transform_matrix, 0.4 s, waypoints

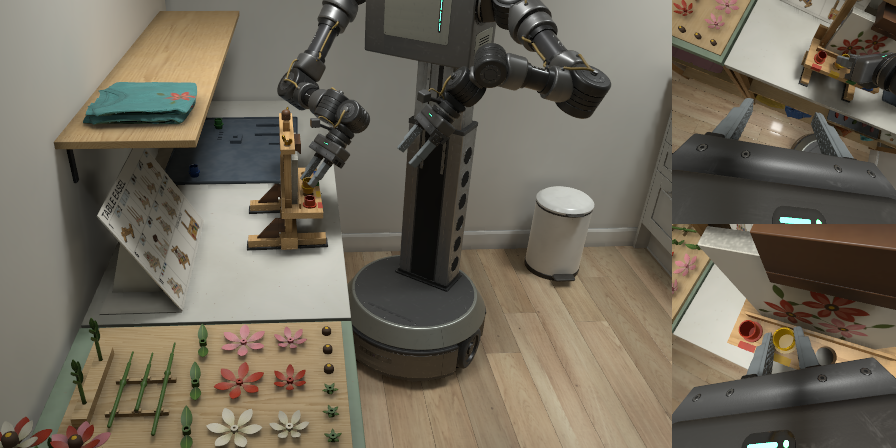R 586 -52 944, 64 -25 -73, -35 -94 1, 28. L 537 220 1074, 46 -43 -78, -67 -74 1, 82. Base. Camera 1839 905 1734, -71 -49 -51, -57 82 1
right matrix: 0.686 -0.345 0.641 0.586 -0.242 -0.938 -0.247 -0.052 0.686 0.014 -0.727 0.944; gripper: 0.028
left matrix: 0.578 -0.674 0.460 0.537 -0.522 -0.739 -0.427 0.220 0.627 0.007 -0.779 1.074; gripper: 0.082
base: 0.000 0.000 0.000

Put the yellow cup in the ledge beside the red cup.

right matrix: 0.688 -0.337 0.643 0.587 -0.236 -0.941 -0.241 -0.051 0.686 0.015 -0.727 0.936; gripper: 0.024
left matrix: 0.578 -0.674 0.460 0.536 -0.522 -0.739 -0.427 0.220 0.627 0.007 -0.779 1.074
